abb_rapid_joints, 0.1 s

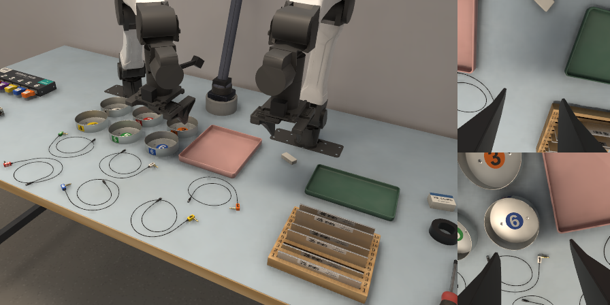R joints 48 37 57 90 90 50, 288 7 914, -6 -6 -100, 3 100 -6, 75. L joints 2 -6 107 77 92 3, 268 295 935, 4 3 -100, -2 100 3, 58. Camera 997 488 1378, -76 -34 -56, -44 90 4
T_ROB_R: MoveAbsJ [48.1,37.2,57.4,90.0,89.7,50.2], vmax, fine, tool0;
T_ROB_R: g_MoveTo 75.0;
T_ROB_L: MoveAbsJ [2.2,-6.3,107.0,77.3,91.7,3.1], vmax, fine, tool0;
T_ROB_L: g_MoveTo 57.8;

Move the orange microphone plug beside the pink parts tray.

T_ROB_R: MoveAbsJ [43.1,37.4,57.1,90.0,89.7,50.2], vmax, fine, tool0;
T_ROB_L: MoveAbsJ [3.1,0.3,103.0,75.6,91.7,7.3], vmax, fine, tool0;
T_ROB_L: g_MoveTo 35.2;
